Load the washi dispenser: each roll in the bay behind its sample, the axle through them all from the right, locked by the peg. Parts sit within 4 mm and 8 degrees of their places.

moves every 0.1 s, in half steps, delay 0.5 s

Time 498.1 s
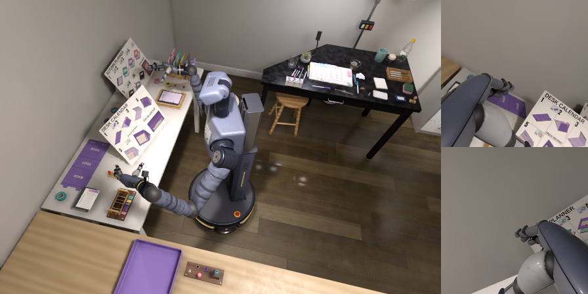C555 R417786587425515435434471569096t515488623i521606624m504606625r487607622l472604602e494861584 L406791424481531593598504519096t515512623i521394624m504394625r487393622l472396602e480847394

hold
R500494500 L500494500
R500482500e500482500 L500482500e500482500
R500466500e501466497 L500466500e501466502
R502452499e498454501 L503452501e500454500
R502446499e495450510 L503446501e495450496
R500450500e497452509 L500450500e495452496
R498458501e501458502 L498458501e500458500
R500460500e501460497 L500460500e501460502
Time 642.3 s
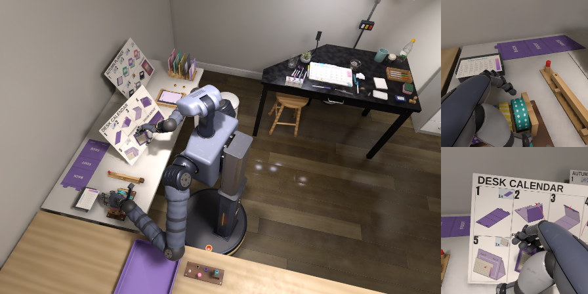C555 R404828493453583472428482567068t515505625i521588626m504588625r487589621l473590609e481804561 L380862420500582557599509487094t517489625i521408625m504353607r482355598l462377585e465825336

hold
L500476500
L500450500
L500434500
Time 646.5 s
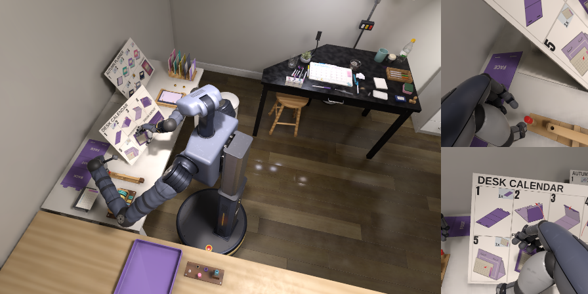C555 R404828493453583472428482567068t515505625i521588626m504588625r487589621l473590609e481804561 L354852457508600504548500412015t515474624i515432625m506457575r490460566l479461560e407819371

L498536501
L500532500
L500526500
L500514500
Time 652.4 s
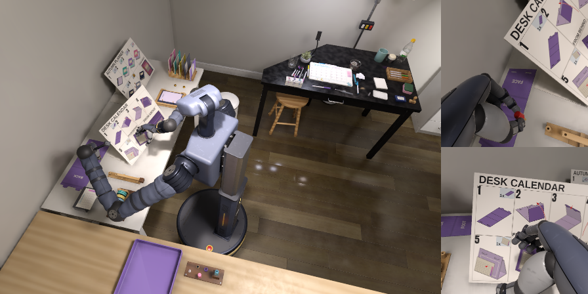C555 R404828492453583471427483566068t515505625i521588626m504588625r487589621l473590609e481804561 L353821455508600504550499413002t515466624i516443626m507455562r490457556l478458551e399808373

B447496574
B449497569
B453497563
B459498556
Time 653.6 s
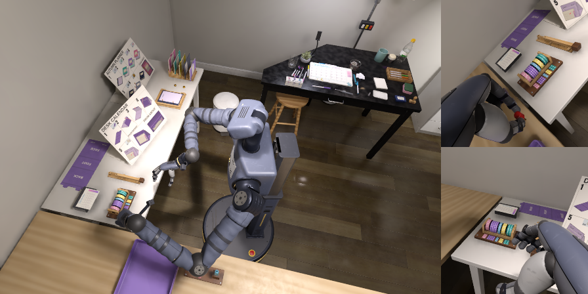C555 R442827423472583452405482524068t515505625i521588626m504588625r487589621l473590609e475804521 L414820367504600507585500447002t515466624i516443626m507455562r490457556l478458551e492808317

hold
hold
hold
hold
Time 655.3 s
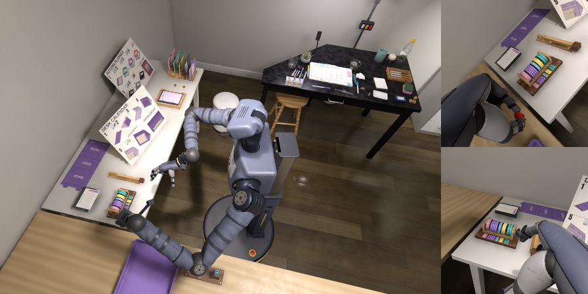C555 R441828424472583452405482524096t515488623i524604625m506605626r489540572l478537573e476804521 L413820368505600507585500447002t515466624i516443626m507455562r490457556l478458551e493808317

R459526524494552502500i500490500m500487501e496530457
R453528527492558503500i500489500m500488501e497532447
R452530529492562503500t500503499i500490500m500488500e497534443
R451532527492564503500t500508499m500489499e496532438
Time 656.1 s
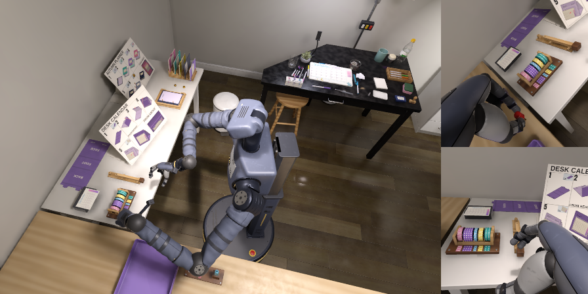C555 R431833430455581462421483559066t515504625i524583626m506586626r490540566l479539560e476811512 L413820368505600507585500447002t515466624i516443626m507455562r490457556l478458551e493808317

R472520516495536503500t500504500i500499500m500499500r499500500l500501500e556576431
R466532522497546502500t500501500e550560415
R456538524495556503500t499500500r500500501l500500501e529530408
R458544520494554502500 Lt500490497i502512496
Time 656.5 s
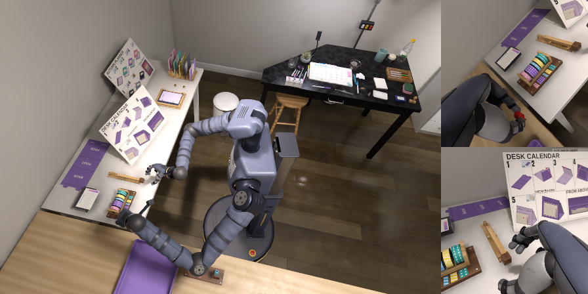C555 R420840437440578484458486590047t515514625i524575626m506576626r490540566l479539559e475818498 L413820368505600507585500447002t515466624i516443626m507455562r490457556l478458551e493808317

R463544517495548503500t500501500e490484435
R473538513495538503500e481474455
R484534508497526502500e483476470
R493520504498514501500e490486485
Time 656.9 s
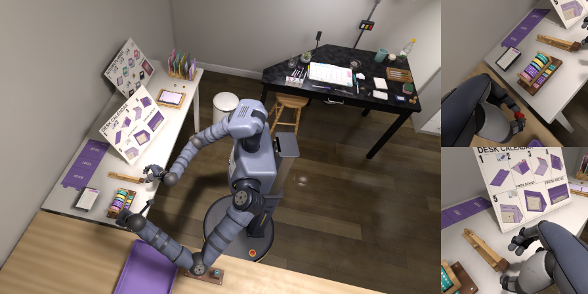C555 R413844440436577497482489598039t515519625i524573626m506573625r490540565l479540559e483829486 L413820368505600507585500447002t515466624i516443626m507455562r490457556l478458551e493808317

R498508501
hold
hold
R501520502e499500506
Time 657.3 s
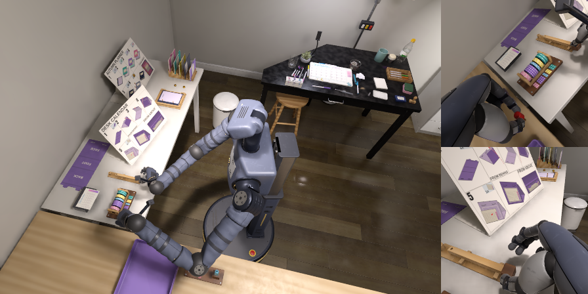C555 R406854445438577516518493598040t515519625i524574626m506574626r490540566l479539560e482827471 L413820368505600507585500447002t514466624i516443626m507455562r490457556l478458551e493808317

R499540503e497498507
R499544503e496496505
R500534500e495494503
R500520500e497496502
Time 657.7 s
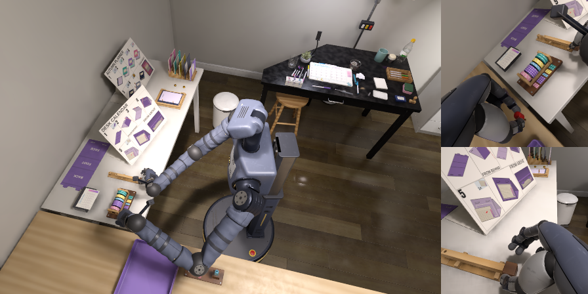C555 R405857445439576520524494597040t515519625i524574626m506574626r490540566l479539560e481825469 L413820368505600507585500447002t514466624i516443626m507455562r490457556l478458551e493808317

Lt502490497i502511496
hold
hold
Rt500506500i500494500m500494500
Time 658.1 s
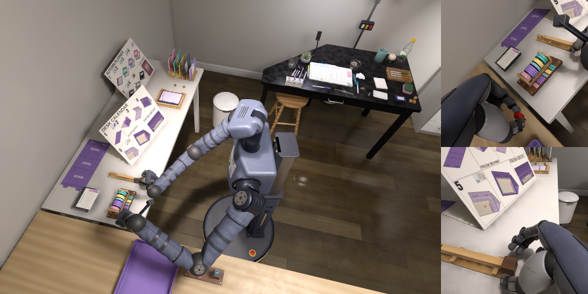C555 R405864446438576520524494597040t515519625i524574626m506574626r490540566l479539560e480824470 L413820368505600507585500447002t514466624i516443626m507455562r490457556l478458551e493808317

hold
Rt500505500i500494500m500494500
Rt500505500i500494500m500494500
Rt500505500i500494500m500494500
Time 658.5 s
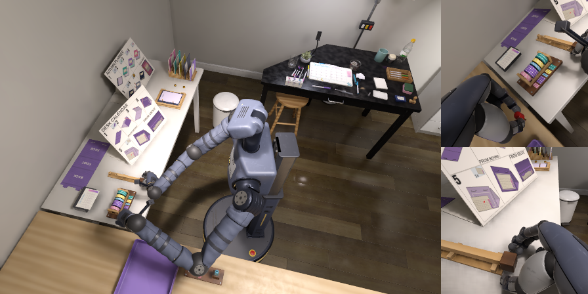C555 R405865445438576520524494597040t515519625i524574626m506574626r490540566l479539560e480824470 L413820368505600507585500447002t515466624i516443626m507455562r490457556l478458551e493808317

Rt500505500i500493500m500494500
Rt500500499i500498500m500494500
Rt500506499i500496499m500498499l500500499
Rt501515496i499494497m500496497r500500497l500500498
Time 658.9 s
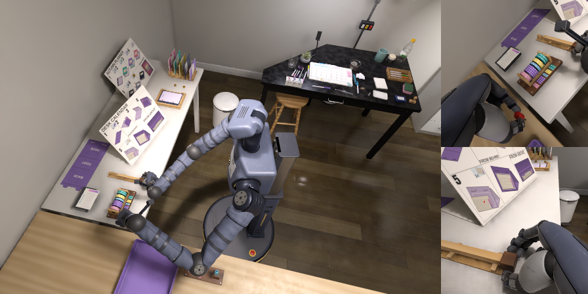C555 R405865445439576520524494597027t515525625i524567626m506567626r490540566l479539560e480824470 L413820368505600507585500447002t515466624i516443626m507455562r490457556l478458551e493808317

Rt502522494i498491497m500493496l501500497
Rt502522493i498490497m499491496r500500497
Ri498489497m499490496r500500497l501501497
Rr500500497
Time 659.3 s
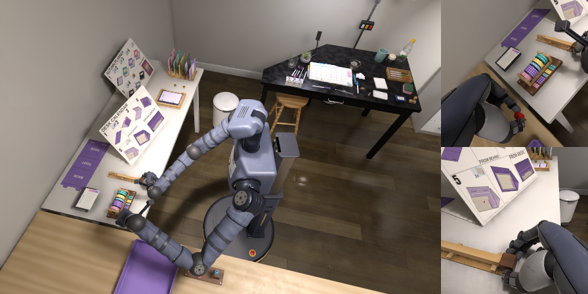C555 R405865446439576520524494597021t515526625i524563626m506562626r490540566l479539560e480824470 L413820368505600507585500447002t515466624i516443626m507455562r490457556l478458551e493808317

Rr500500497l500500498
Rr500500497l500500498
R501496502
R501488502r500501498l500501498 Lt503489497
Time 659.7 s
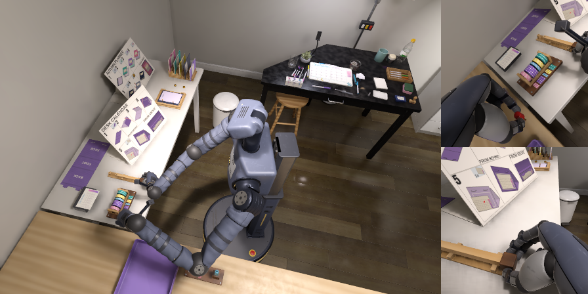C555 R405865445439576520524494597019t515529624i523563626m506563625r490540563l479539557e480824470 L413820368505600507585500447002t515466624i516443626m507455562r490457556l478458551e493808317

R500480500e487486513
R500472500e479480516
R498468501r499501498l500501499e482480516
R501466497500498500500e503504501
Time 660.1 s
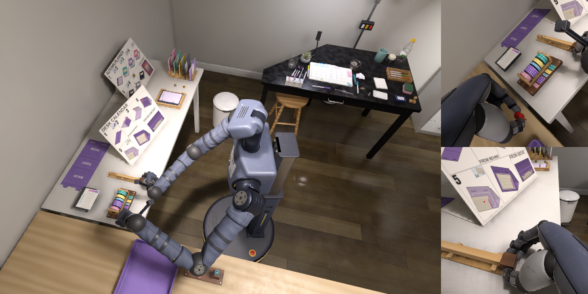C555 R405865445438576520524494597019t515529624i523563626m506562625r490540559l479540554e480824470 L413820368505600507585500447002t515466624i516443626m507455562r490457556l478458551e493808317

R500470500e524524485
R503476501r500502499l500500499e528526480
R501484502500502500500e516514485
hold
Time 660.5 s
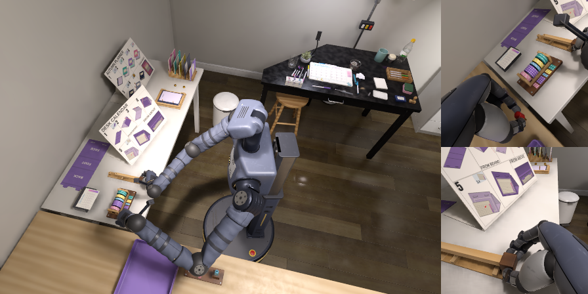C555 R405861446438576520524494597019t515529624i523563626m506562625r490541558l479541552e478822472 L413820368505600507585500447002t516466624i516443626m507455562r490457556l478458551e493808317

hold
hold
hold
R504486514500488500500 L482510521503496501500
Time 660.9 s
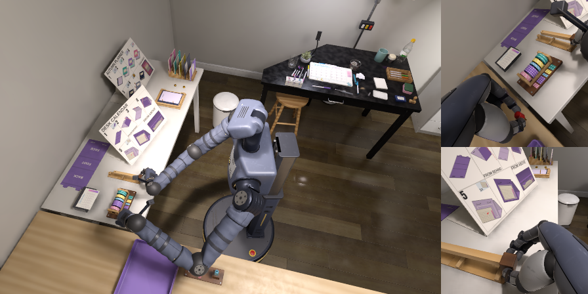C555 R405855445438577519523494597019t515529624i523563626m506562625r490543556l478542551e480824471 L413820368505600507585500447002t516466624i516443626m507455562r490457556l478458551e493808317

R505476537500478500500e513524565 L459520543506490501500
R498494575500480500500e521528589 L439532568507486500500
R490520599498486501500e524522596 L426536581510484501500
R484526586499476503500 L420540587511482502500
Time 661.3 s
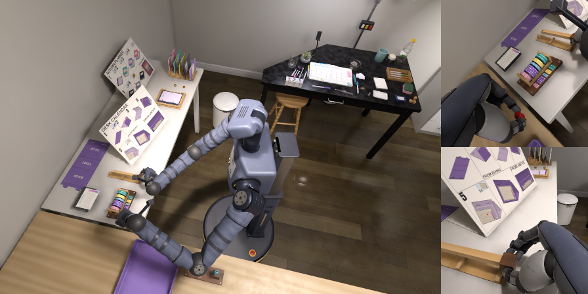C555 R405855446439577519523494597019t515529624i523563626m506562625r490543555l478542551e481825470 L413820368505600507585500447002t516466624i516443626m507455562r490457556l478458551e493808317

R485520557499460503500 L417542586511480502500
R490512533499452503500 L417542586511480502500
R491506523499452503500 L420542587511480502500
R491504515498452501500e522486583 L428538580509482503500
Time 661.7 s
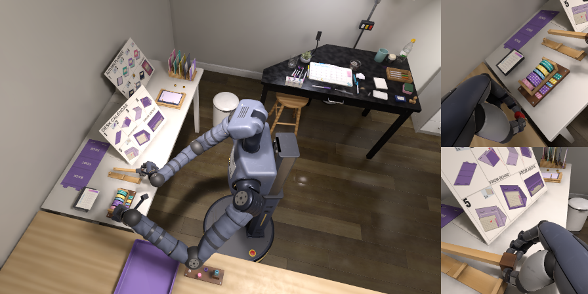C555 R405853456437577512511494599019t515529624i523563626m506562625r490543555l478542551e483829481 L404825378504599512589502453002t516466624i516443626m507455562r490457556l478458551e488810324

R491504513498452501500 L436532567507484503500
R490500511499452503500 L451524550507486503500
R492500510499452503500 L465518539505490504500
R492500510498452501500 L482510521
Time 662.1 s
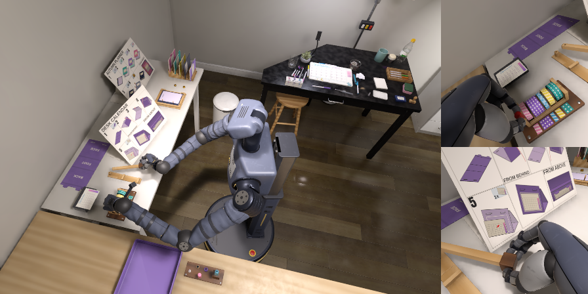C555 R402857467435576492483495598019t515529624i523563626m506562625r490543555l478542551e490831502 L386834397502598521594505466002t516466624i516443626m507455562r490457556l478458551e478811343

R489500509498452501500 L493502507501498502500t501489496
R488498510498452501500e507456559
R488500510498452501500e502450556
R488496515498452501500
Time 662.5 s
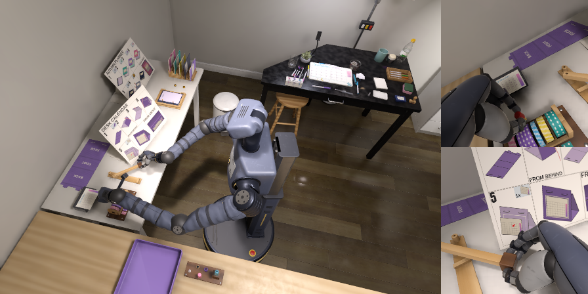C555 R400857468441575470450495586019t515529624i523563626m506562625r490543555l478542551e495828518 L374841410499596526597507477002t516466624i516443626m507455562r490457556l478458551e471808359

R488496515498452501500
R485498517498456501500 L502500499
R480504520498462501500
R474516515498472501500
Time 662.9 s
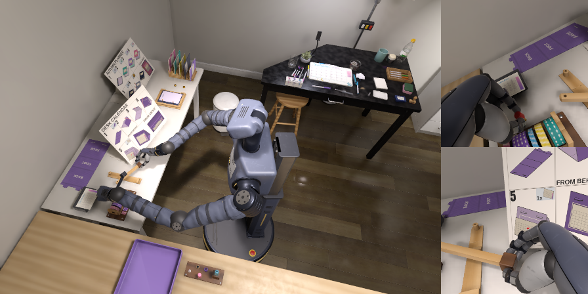C555 R398857470457574449420495560019t515529624i523563626m506562625r490543555l478542551e498818534 L372841412498596527597509478002t515466624i516443626m507455562r490457556l478458551e470807363

R469522508498480501500
R479516501
hold
hold
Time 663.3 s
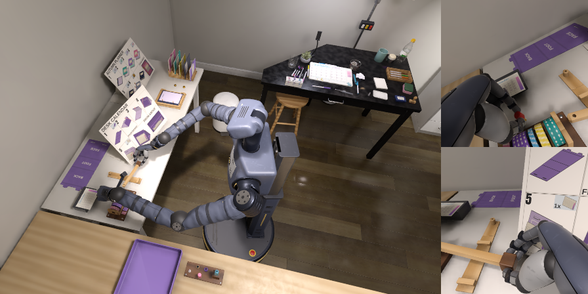C555 R396857472473574438406495534019t515529624i523563626m506562625r490543555l478542551e496810540 L372841412497596527597509478002t515466624i516443626m507455562r490457556l478458551e470807363

hold
hold
R498502497502498499500
R496502493
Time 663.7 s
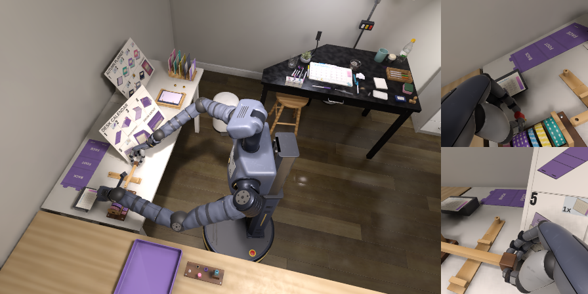C555 R392861473481573434403495523019t515529624i523563626m506562625r490543555l478542551e490802539 L372842412498596527597509478002t515466624i516443626m507455562r490457556l478458551e470807363

R496500493
R497500492
R498500489
R497500488
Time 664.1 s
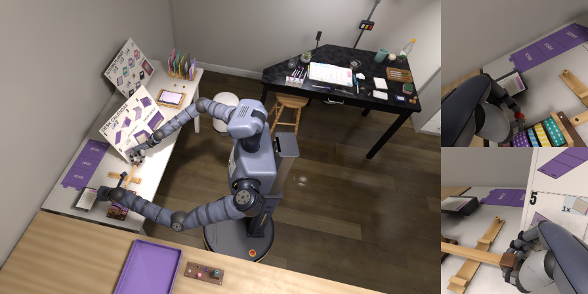C555 R392861473481573434403495523019t515529624i523563626m506562625r490543555l478542551e490802539 L372842412498596527597509478002t515466624i516443626m507455562r490457556l478458551e470807363

R497500488
R499500487
R498500482
R495498474
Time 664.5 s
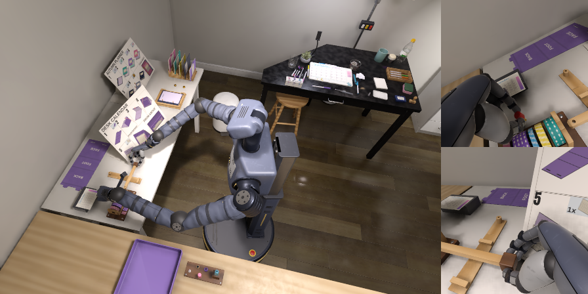C555 R391861472481573435403495522019t515529624i523563626m506562625r490543555l478542551e488802538 L372842412498596527597509478002t515466624i516443626m507455562r490457556l478458551e470807363

R491498463
R489500450
R488500441e476514463
R488500441e475512461
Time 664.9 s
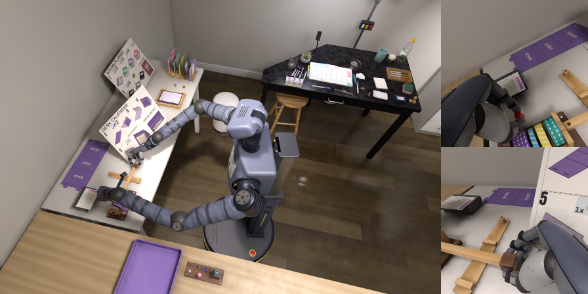C555 R390861468481573435403495522019t515529624i523563626m506562625r490543555l478542551e487804536 L372842412498596527597509478002t515466624i516443626m507455562r490457556l478458551e470807363

R487498442e479516459
R487500442
R487500442
R489500445
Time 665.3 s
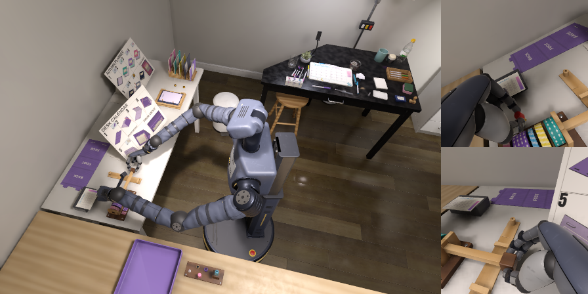C555 R388861460482573435403495522019t515529624i523563626m506562625r490543555l478542551e485806532 L372842412498596527597509478002t515466624i516443626m507455562r490457556l478458551e470807363

R495500466
hold
hold
hold
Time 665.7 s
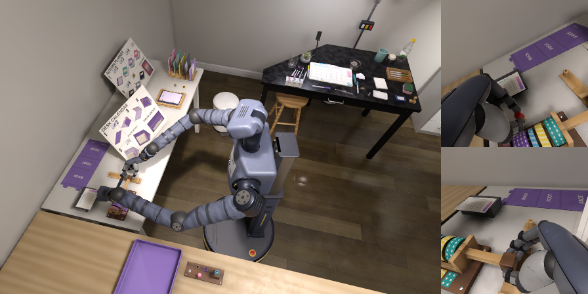C555 R385861446482573435403495522019t515529624i523563626m506562625r490543555l478542551e480810521 L372842412498596527597509478002t515466624i516443626m507455562r490457556l478458551e470807363

R500498496 L501504471493502500500
R499496491 L501512438486504497500
R499496487502502499500 L502518418482506495500
R497498485t502520494i499488496 L502524418481508496500
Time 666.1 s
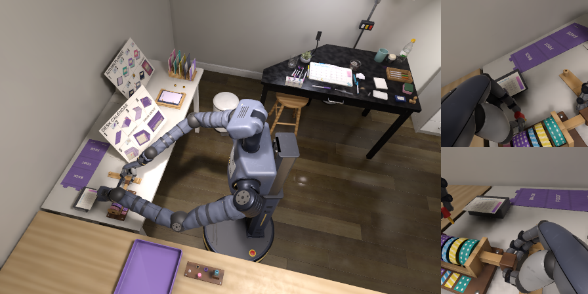C555 R384861442481573435403495522019t515529624i523563626m506562625r490543555l478542551e478811517 L372842412498596527597509478002t515466624i516443626m507455562r490457556l478458551e470807363

R496500483500500500500 L501530435485506498500
R496500483 L502532458489504498500
R496498479 L503522482
R495500474 L501506494497500499500
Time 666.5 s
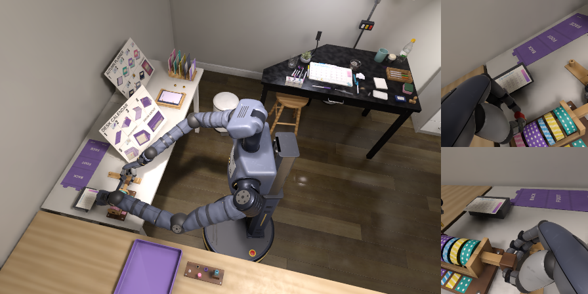C555 R384861441481574435403495522019t515529624i523563626m506562625r490543555l478542551e478812517 L372843403499598521597506476002t515466624i516443626m507455562r490457556l478458551e470807360

R495500477
R497498481
R497498488
R497500492
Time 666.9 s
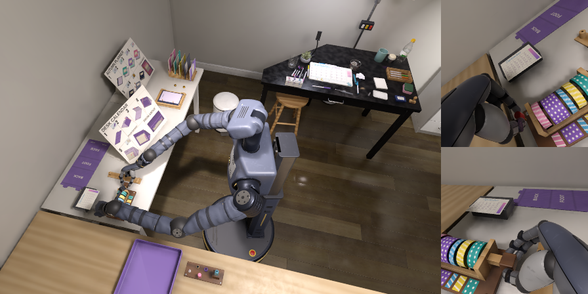C555 R383861437481574435403495522019t515529624i524562626m506562625r490543555l478542551e477812514 L373850391502599510596501471002t515466624i516443626m507455562r490457556l478458551e471806355

R500500496
hold
hold
L500500500
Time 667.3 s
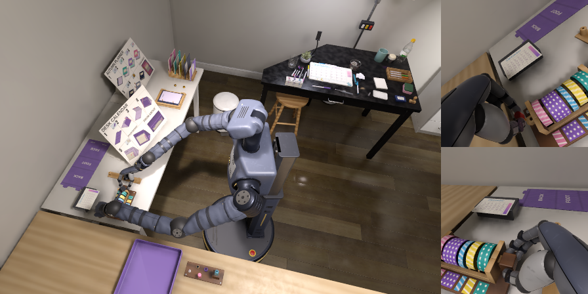C555 R382861432481574435403495522019t515529624i524562626m506562625r490543555l478542551e476813510 L373850391502599510596501472002t515466624i516443626m507455562r490457556l478458551e471806355

Rt502516495i499491497m500493497
Rt501505499i500497499m500498499
Rt500499500i500501500m500501500
Rt500498500i500502500m500502500
Rt500497500i500504500m500503500
Rt500497500i500505500m500504500
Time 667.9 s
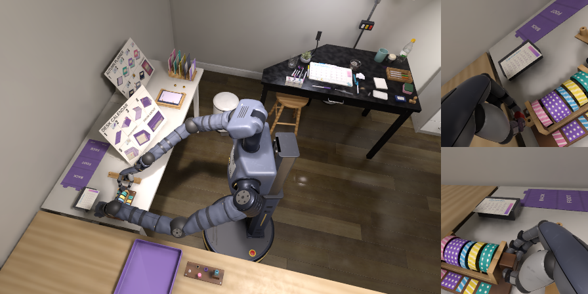C555 R382861432481574435403495523019t515529624i524562626m506562625r490543555l478542551e476813509 L373850391502599510596501472002t515466624i516443626m507455562r490457556l478458551e471806355

Rt500493500i500511500m500509500r500498504l500498504
Rt500495500i499511500l500499503
Rt500497500i499509499r500498507l501498506
Ri500502500r500500504l501500503
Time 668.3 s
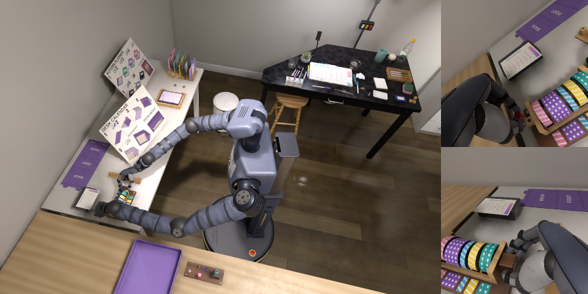C555 R382861432481574435403495523023t515526625i524564626m506564625r490543555l478542551e476813509 L373850391502599510596501472002t515466624i516443626m507455562r490457556l478458551e471806355

R501498502i500498500r500500504l500500503
R504488514i500497500l500500502
R508476528r500500502
R516458540t500501500i500499500r500500502l501500501e509476551
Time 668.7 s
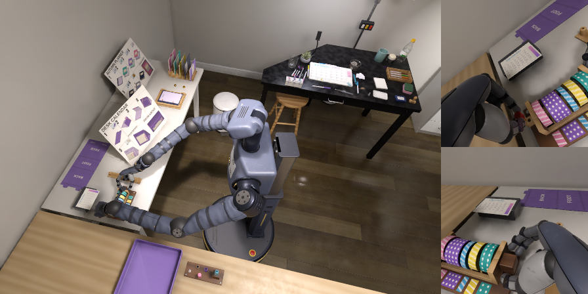C555 R382861432481574435403495522039t515520625i523575626m506573625r490541559l478540554e476813509 L373850391502599510596501472002t515466624i516443626m507455562r490457556l478458551e471806355

R523448547l501500501e511468562 Lt501490497
R526442548r500499501
R527442542
R523446533
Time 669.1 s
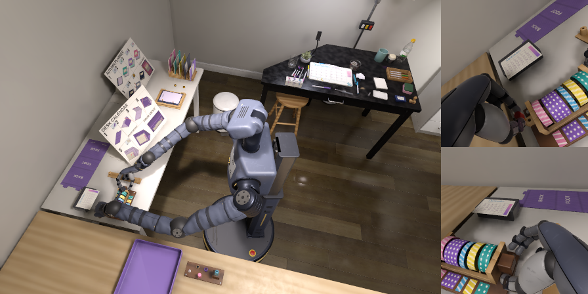C555 R383859434481574435403495523039t515520625i523574625m506574625r490541564l478540558e476813510 L373850391502599510596501472002t515466624i516443626m507455562r490457556l478458551e471806355

R519458526
R511476514
hold
hold
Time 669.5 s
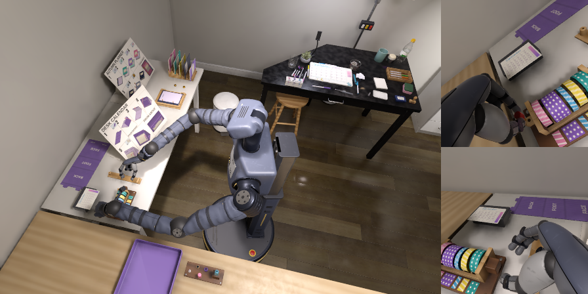C555 R388847444481574435403495523038t515520625i523574625m506574625r490540566l479539559e480806525 L373850391502599510596501472002t515466624i516443625m507455562r490457556l478458551e471806356

hold
L502502503500500504500
L503504505502500506500
L505506504
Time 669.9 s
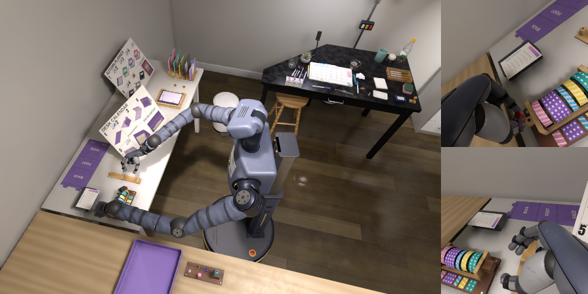C555 R391841448481574435403495523038t515520625i523574625m506574625r490540566l479539559e482803530 L373850391502599510596501472002t515466624i516443625m507455562r490457556l478458551e471806356

L500506500
L500510500
L500508500
L500508500
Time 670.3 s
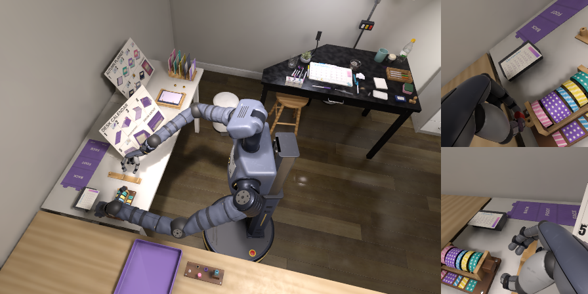C555 R391841448481574435403495522038t515520625i523574625m506574625r490540566l479539559e482803530 L373850391500599510596503472002t515466624i516443625m507455562r490457556l478458551e471807355

L500508500
L501506502
hold
L500500500
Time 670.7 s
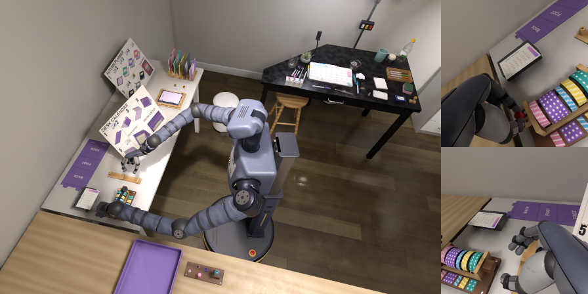C555 R391841448481574435403495522038t515520625i523574625m506574625r490540566l479539559e482803530 L373852391499599510596504472002t515466624i516443625m507455562r490457556l478458551e472808355

hold
L500500500
L500506500
L500512500
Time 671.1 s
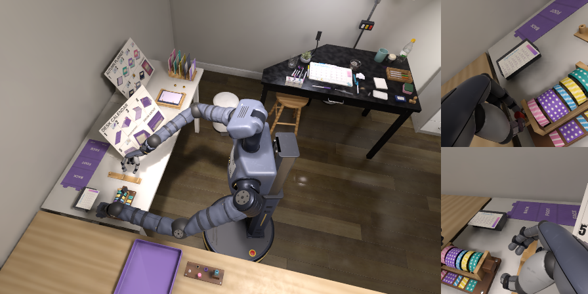C555 R391841448481574435403495522038t515520625i523574625m506574625r490540566l479539559e482803530 L373853391499599511596504472002t515466624i516443625m507455562r490457556l478458551e472809355

L502514499
L500512500
L500508500
L501504502
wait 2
